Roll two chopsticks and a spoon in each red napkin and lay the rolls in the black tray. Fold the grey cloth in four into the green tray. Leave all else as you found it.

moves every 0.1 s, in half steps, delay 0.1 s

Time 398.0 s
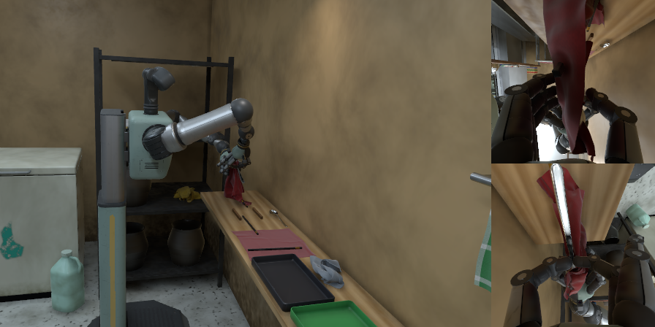C514 R497631762485588545405500469000t500490628i523589640m500507630r477594637e498548656 L492637774529531410595497530040t500528645i523471647m500471647r477471647e396585857

Lt500495500i500505500m500505500r500505500
Lt500495500i500505500m500505500r500505500
Lt500495500i500505500m500505500r500505500
Lt500495500i500505500m500505500r500505500
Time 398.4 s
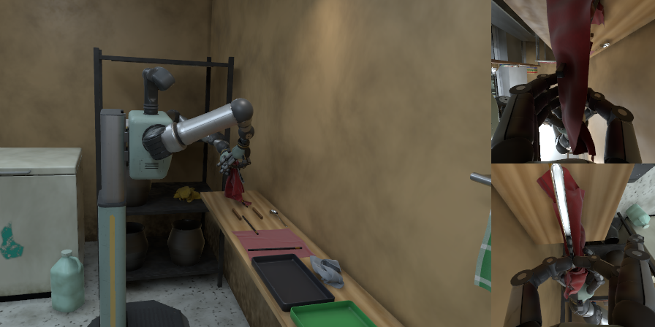C514 R497631762485588545405500469000t500490628i523589640m500507630r477594637e498548656 L492637774529531410595497530030t500523645i523476647m500476647r477476647e396585857

Lt500495500i500505500m500505500r500505500
Lt500495500i500505500m500505500r500505500
Lt500495500i500505500m500505500r500505500
Lt500495500i500505500m500505500r500505500
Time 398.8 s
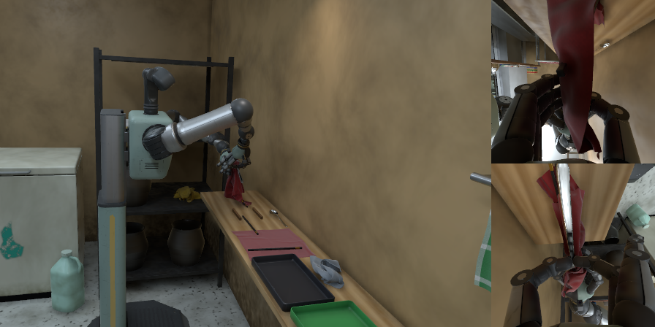C514 R497631762485588545405500469000t500490627i523589640m500507630r477594637e498548656 L492637774529531410595497530019t500518645i523482647m500482647r477482647e396585857

Lt500495500i500505500m500505500r500505500
Lt500495500i500505500m500505500r500505500
Lt500495500i500505500m500505500r500505500
Lt500495500i500506500m500506500r500506500
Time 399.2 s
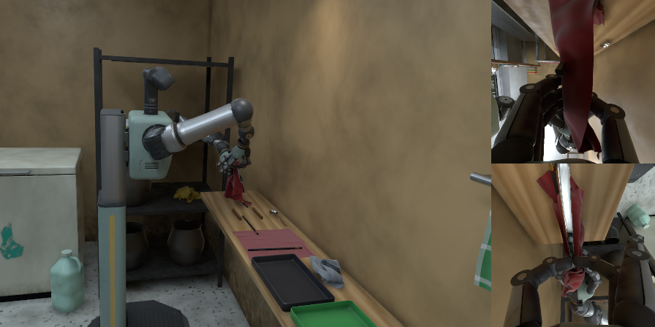C514 R497631762485588545405500469000t500490627i523589640m500507630r477594637e498548656 L492637774529531410595497530007t500512645i523488647m500487647r477487647e396585857

Lt500495500i500506500m500506500r500506500
Lt500495500i500506500m500506500r500507499
Lt500495500i500506500m500507499r500507499
Lt500494499i500506499m500508498r500507499
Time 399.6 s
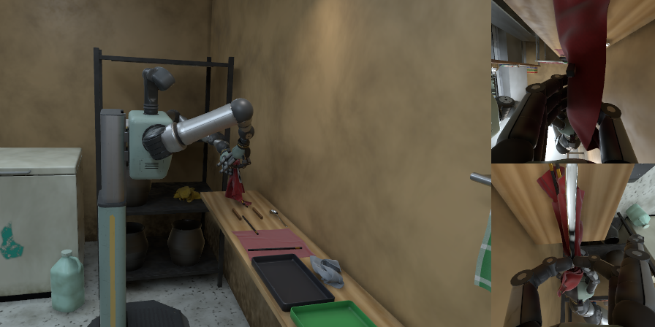C514 R497631762485588545405500469000t500490628i523589640m500507630r477594637e498548656 L492637774529531410595497530000t500509646i523495647m500492648r477493647e396585857

Lt500498499m500504498r500506499
Lt500493497m500507497r500503499
Lt500489495i500503498m500509496r500504498
Lt500486494i500504498m500511496r500505497
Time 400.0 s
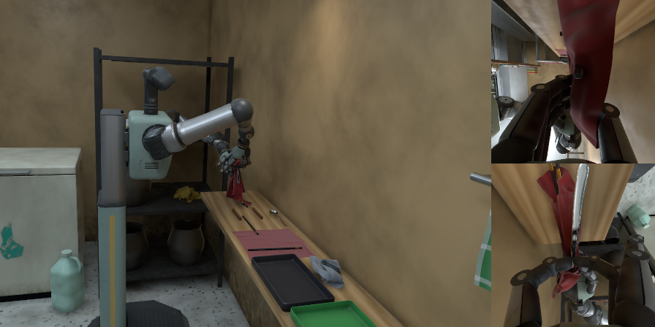C514 R497631762485588545405500469000t500490628i523589640m500507630r477594637e498548656 L492637774529531410595497530000t500508646i523500646m500492648r477497647e396585857

Lt500487494
hold
hold
hold
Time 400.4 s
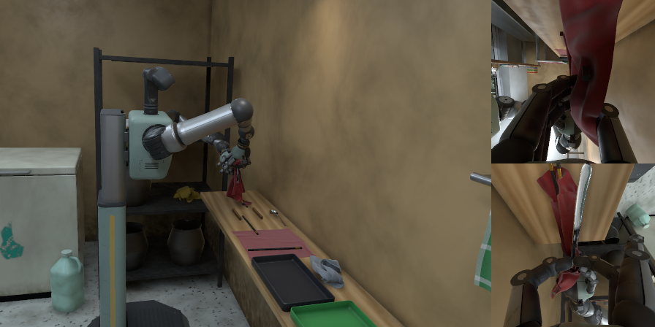C514 R497631762485588545405500469000t500490628i523589640m500507630r477594637e498548656 L492637774529531410595497530000t500506646i523503645m500490649r477498646e396585857

hold
hold
hold
hold
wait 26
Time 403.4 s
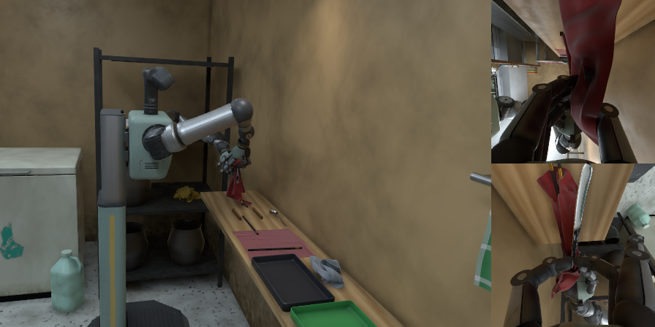C514 R497631762485588545405500469000t500490627i523589640m500507630r477594637e498548656 L492637774529531410595497530000t500506645i523503645m500490649r477498646e396585857

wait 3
R499506493496500498500 L497494505
R502514487493500497500e496488509 L498488514
R503518484491500496500 L499484522
R501518483490500498500 L498482523t500491495m500512495r500502499
R503516484490500498500 L499480522t500490495r500502499
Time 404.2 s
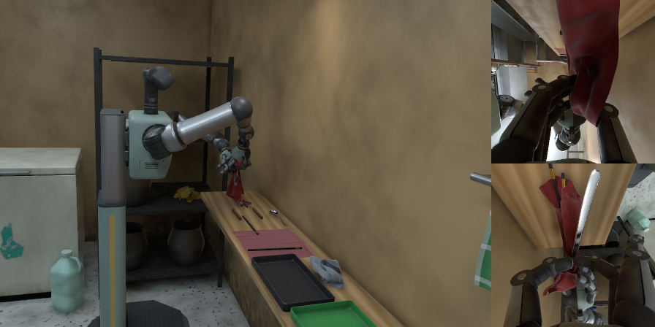C514 R498634760487591540405500470001t500489628i523589640m500508630r477594637e497546658 L491634778529531410595497530000t500505645i523503645m500490649r477500645e394584857

R505512485493498497500 L498484519
R502510487495498497500 L498488514m500513495
R501508489496500498500 L498488513r500501500
R501506489 L498488513
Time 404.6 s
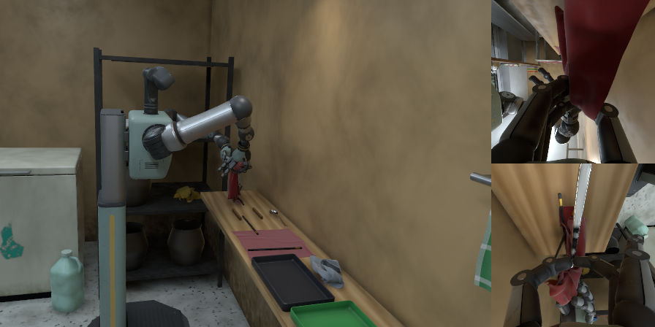C514 R499636757488593535405500469000t500489628i523589640m500507630r477594637e497545659 L491631782529531410595497530000t500504645i523503645m500489649r477501645e392584857

R502508487498500499500 L498488513
R502506487498500499500 L498490513
R501506489 L498490513
R502506492498502499500 L498490510
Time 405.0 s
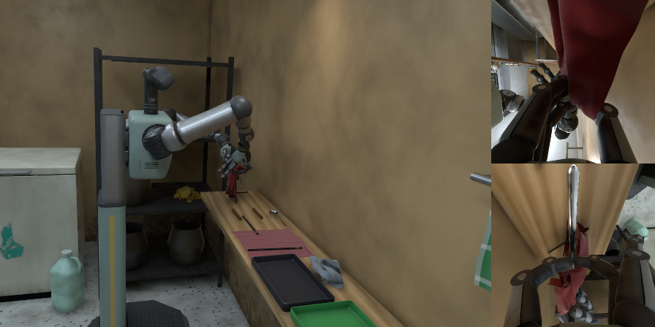C514 R499637756489593534405500469000t500489628i523589640m500507630r477594637e497545659 L491628784529531410595497530000t500504645i523503645m500489650r477501645e391583858

R502506492 L497492507
R500504491498500499500t500504499i500503498m500494497r500498501 L498494508
R499504493 L499494506
Ri500502499r500498502
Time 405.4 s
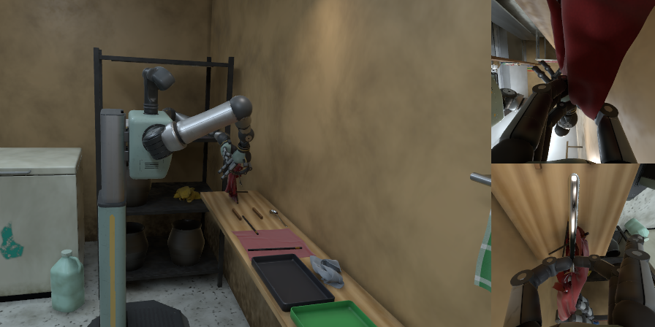C514 R499637755489594533405500469001t500489628i523589640m500508630r477593637e497545659 L491627786529531410595497530000t500504645i523503645m500489650r477501645e390583858

Ri500501499m500493496
Rr500501499
Ri500499500r500499500
Rt500505497i500496502r500497502
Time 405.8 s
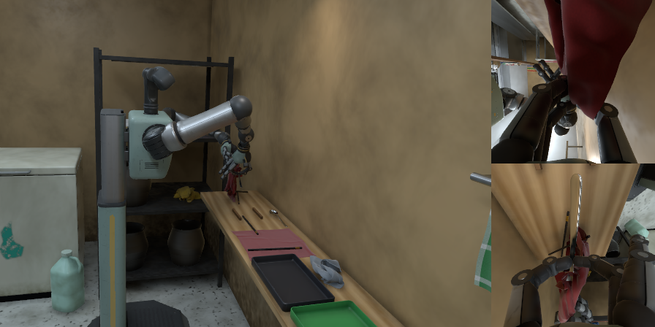C514 R499637755490594533405500469000t500489629i523589640m500507630r477590640e497545659 L491627786529531410595497530000t500504645i523503645m500489650r477501645e390583858

Ri500494503r500495503
Ri500494504r500495503
Ri500494503r500498501
Rr500498501
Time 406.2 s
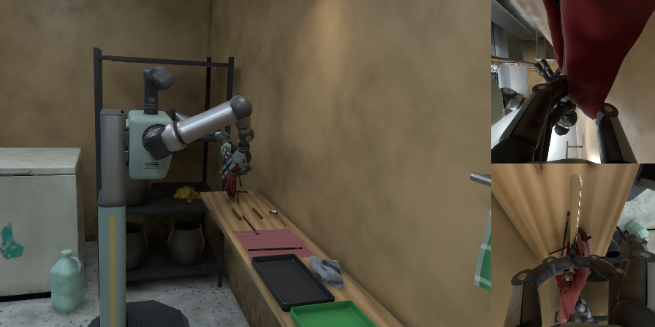C514 R499638755490594533405500469000t500490629i523584643m500507630r477584642e497545659 L491627786529531410595497530000t500504645i523503645m500489650r477501645e390583858

Ri500499500
Ri500498501r500498501
hold
hold
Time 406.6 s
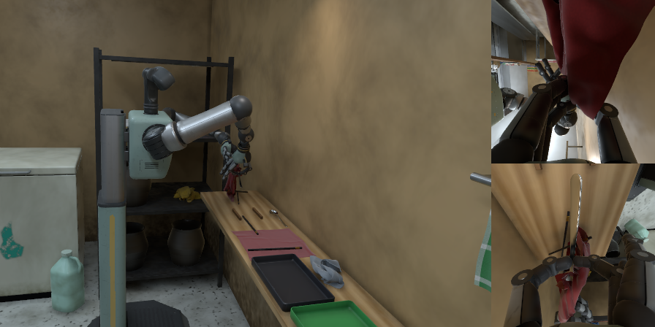C514 R499638755490594533405500469000t500490629i523580644m500507630r477583643e497545659 L491627786529531410595497530000t500504645i523503645m500489650r477501645e390583858

hold
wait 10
R500504491
R501506489498500499500
R501508485
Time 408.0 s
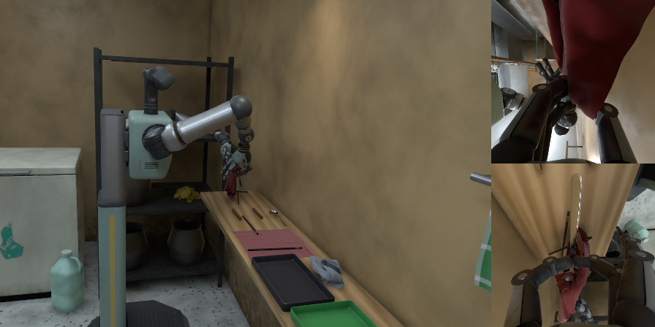C514 R500638754490594533405500469000t500490629i523579645m500507630r477582643e497545659 L491627786529531410595497530000t500504645i523503645m500489650r477501645e390583858

R501508483497500501500
R501510483i500499500m500494497r500498501
R501510483498500499500
R502510481
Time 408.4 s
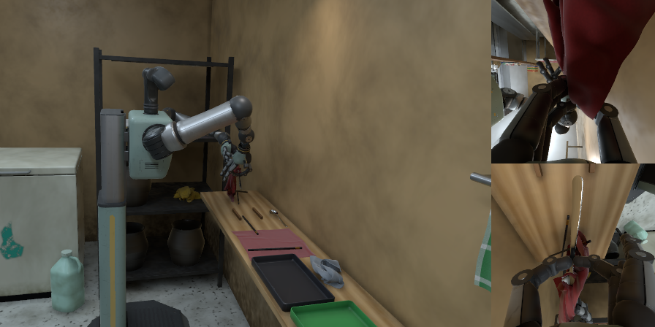C514 R500639753489594532405500469000t500490629i523578645m500507630r477582644e497545658 L491627786529531410595497530000t500504645i523503645m500489650r477501645e390583858

R502510481498502499500
R502510481
R501508483498500499500
R501508485
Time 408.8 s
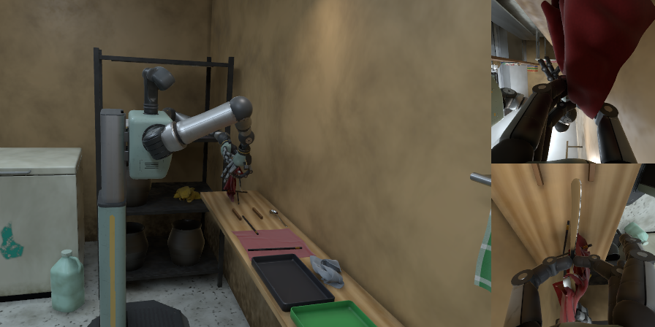C514 R501640749490595531405500469000t500490629i523578645m500507630r477581644e497546656 L491627786529531410595497530000t500504644i523503645m500489650r477501645e390583858

R500508487498500499500
hold
hold
R500502496
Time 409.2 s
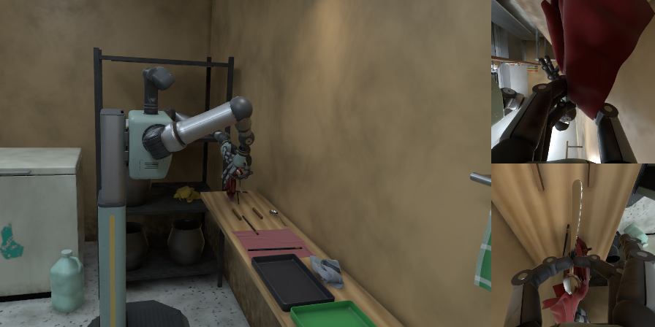C514 R501641748491595530405500469000t500490629i523578645m500507630r477581644e497546655 L491627786529531410595497530000t500504644i523503645m500489650r477501645e390583858

hold
hold
hold
hold
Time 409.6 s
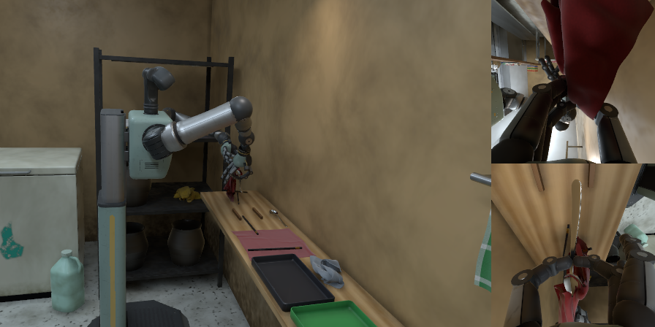C514 R501641748491595530405500469000t500490629i523578645m500507630r477581644e497546655 L491627786529531410595497530000t500504644i523503645m500489650r477501645e390583858

hold
hold
Rt500506496m500495498
hold
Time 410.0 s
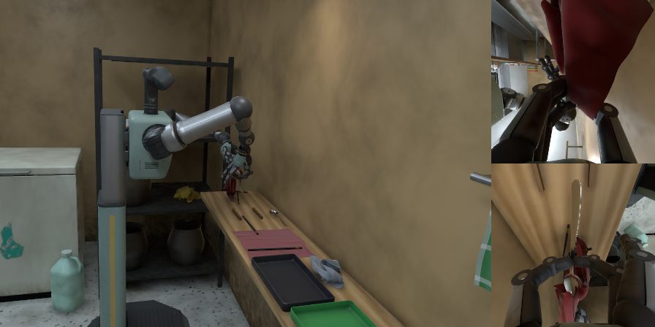C514 R501641748491595530405500469000t500490629i523578645m500507630r477581644e497546655 L491627786529531410595497530000t500504644i523503645m500489650r477501645e390583858

hold
hold
hold
hold
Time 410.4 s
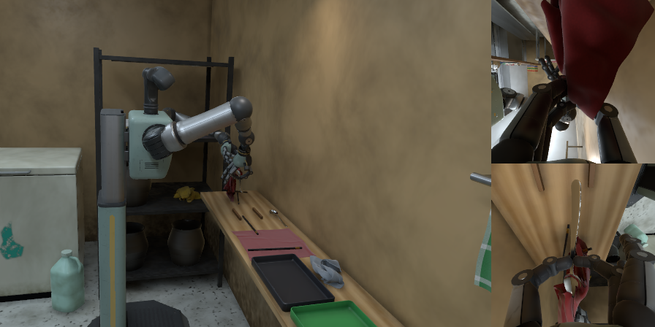C514 R501641748491595530405500469000t500490629i523578645m500507630r477581644e497546655 L491627786529531410595497530000t500504644i523503645m500489650r477501645e390583858

hold
hold
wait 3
R502504492
R504506491497500501500
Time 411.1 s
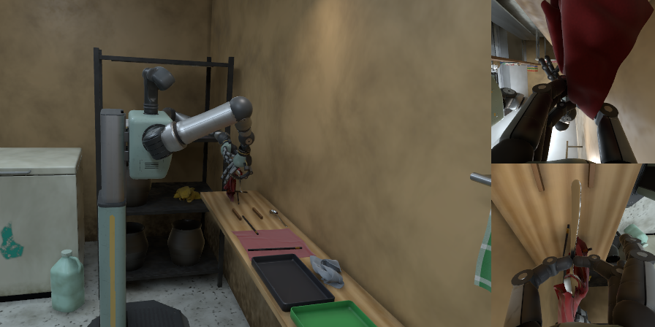C514 R501641748491595530405500469000t500490629i523578645m500507631r477581644e497546655 L491627786529531410595497530000t500504644i523503645m500489650r477501645e390583858

R505506489
R508506488498500499500
R509506486
R509506486e496494498
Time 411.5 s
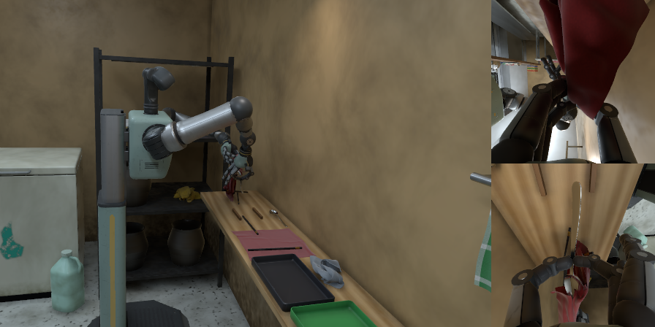C514 R503642746491595528405500469000t500490629i523578645m500507631r477581644e497546655 L491627786529531410595497530000t500504644i523503645m500489650r477501645e390583858

R509506486498500499500e496494498
R508504488
R508504488498502499500
R508506488 L497498501
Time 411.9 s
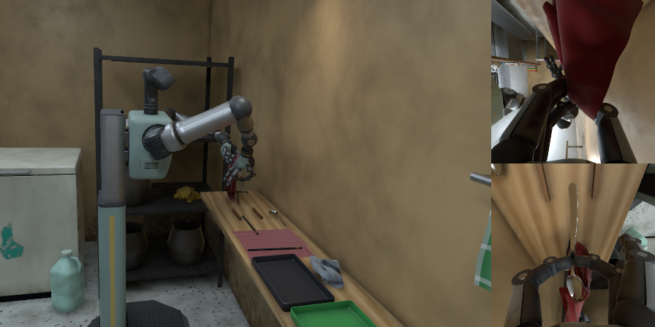C514 R505643744491596527405500469000t500490629i523578645m500507631r477581644e497545654 L491627786529531410595497530000t500504644i523503645m500489650r477501645e390583858

R507504490498500499500
R504504491
R503502495
Rt500504498m500493496
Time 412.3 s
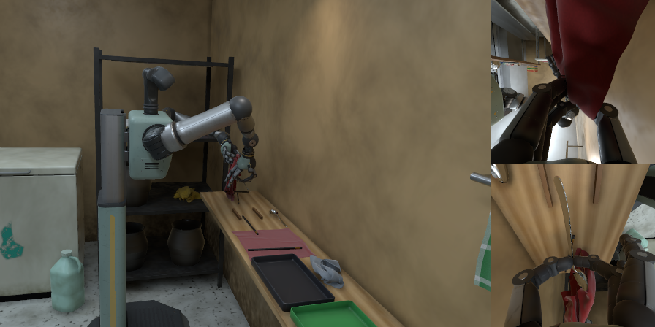C514 R506643743492596526405500469000t500492628i523578645m500506630r477581644e497545654 L491626787530531410595497530000t500504644i523503645m500489650r477501645e390583858

hold
hold
hold
hold
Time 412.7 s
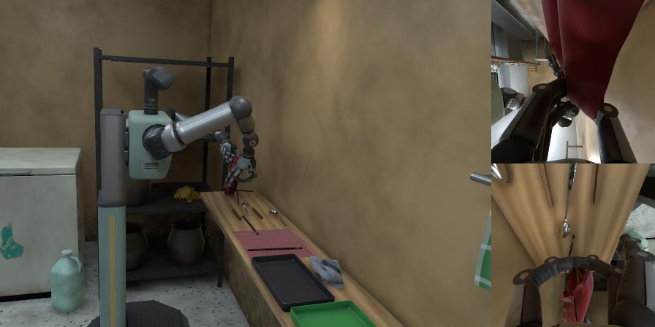C514 R506643743492596526405500469000t500492628i523578645m500505630r477581644e497545654 L491626787529531410595497530000t500504644i523503645m500489650r477501645e390583858

hold
hold
Rt500500501i500502499m500498499r500500499
Rt500499500i500506497m500499499r500503498
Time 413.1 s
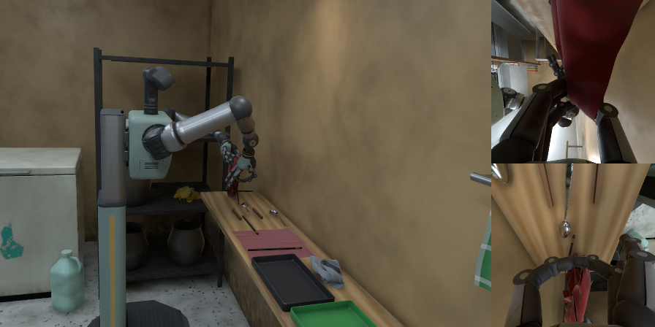C514 R506643743492596526405500469000t500492628i523578645m500505630r477580644e497545654 L491626787529531410595497530000t500504644i523503645m500489650r477501645e390583858

Ri500509496r500506496
Ri500509495r500507496
Rt500501500i500506496r500506497
Ri500504497m500498499r500505498
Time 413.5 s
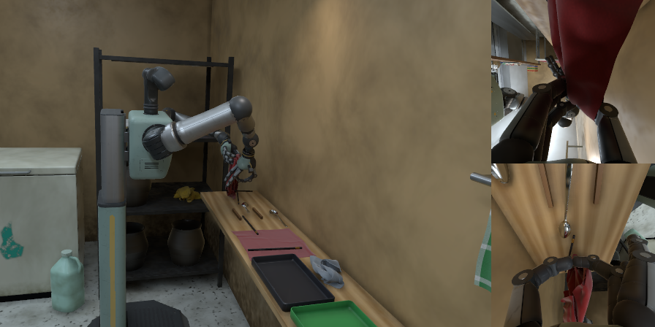C514 R506643743492596526405500469000t500491628i523587641m500506630r477586641e497545654 L491626787529531410595497530000t500504644i523503645m500489650r477501645e390583858

Rr500503498
Ri500502499
Rr500502499
Rt500502500m500497499r500501499
hold
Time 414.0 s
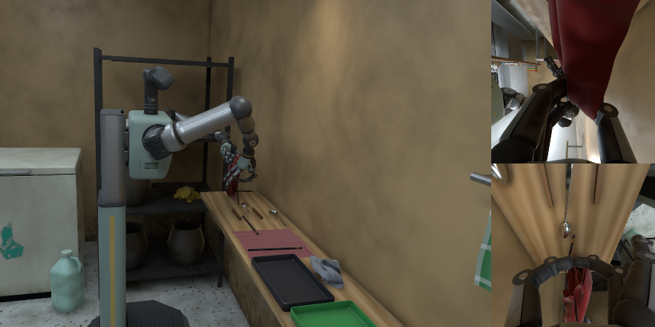C514 R506643743492596526405500469000t500491628i523590638m500506630r477592638e497545654 L491626787529531410595497530000t500504644i523503645m500489650r477501645e390583858

Rr500501499
Rr500501500
hold
Rt500501499
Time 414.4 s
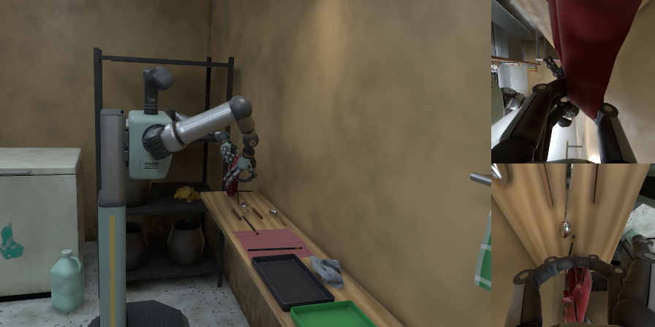C514 R506643743492596526405500469000t500492629i523590638m500506631r477593637e497545654 L491626787529531410595497530000t500504644i523503645m500489650r477501645e390583858

Rr500503498
hold
Rm500498498
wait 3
R511498492496500498500i500501500m500498499r500502499 L492502485
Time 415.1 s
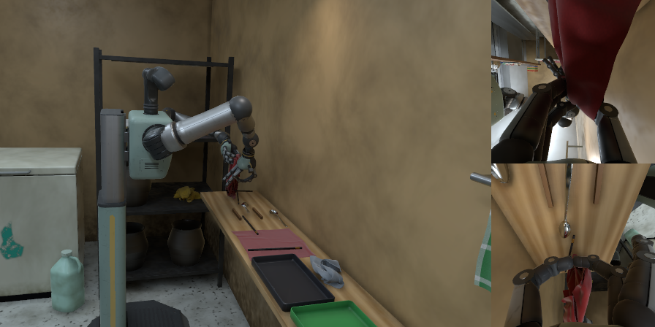C514 R506643743492596526405500469000t500492628i523590638m500506630r477595636e497545654 L491626787529531410595497530000t500504644i523503645m500489650r477501645e390583858

R522494486490500498500t500499500i500505497m500500499r500504497 L485502471
R530492483488500497500t500495500i500509493m500505500r500505496 L480500462
R533492482486500496500t500497500i500510492m500503500r500506495 L478500458
R532494484486500496500t500495501m500506501r500505496 L478502457
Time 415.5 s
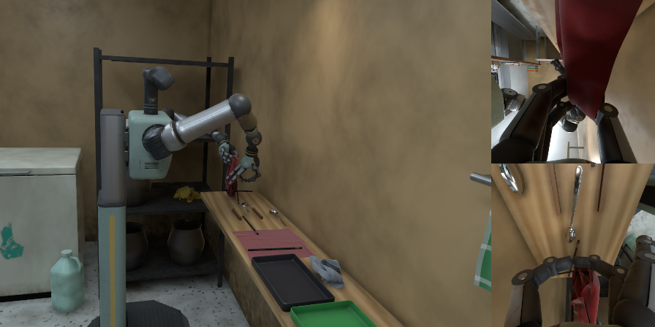C514 R512642740493598519405500469001t500489628i523597634m500508630r477599633e496544657 L488626781529531410595497530000t500504644i523503645m500489650r477501645e389583858

R527496490489500495500t500494501m500507501 L481500460
R520498496493500497500t500492500m500508500 L484498464
R513500502495500497500t500494500r500502498 L485494466
R508502502 L486490469
